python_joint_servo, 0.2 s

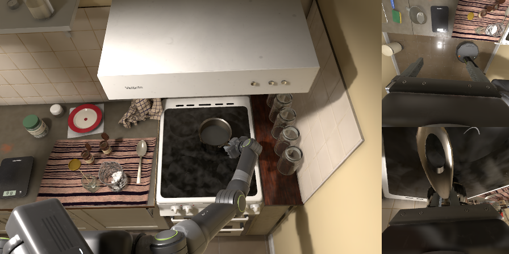R joints 34 36 36 70 -64 105, 641 -453 971, 45 41 -79, -65 76 2, 17. L joints -6 137 69 137 -99 -16, 396 562 1537, 0 0 -100, 0 -100 0, 110. Torso joints 933. Camera -21 -336 2293, 51 4 -86, -1 -100 -5
right.servo_j([0.589, 0.629, 0.633, 1.221, -1.125, 1.836])
right.gripper.move(0.017)
left.servo_j([-0.110, 2.394, 1.212, 2.391, -1.726, -0.271])
left.gripper.move(0.110)
torso.move(0.933)

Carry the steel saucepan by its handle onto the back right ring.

right.servo_j([0.605, 0.623, 0.609, 1.207, -1.030, 1.950])
right.gripper.move(0.000)
left.servo_j([-0.107, 2.392, 1.214, 2.388, -1.727, -0.270])
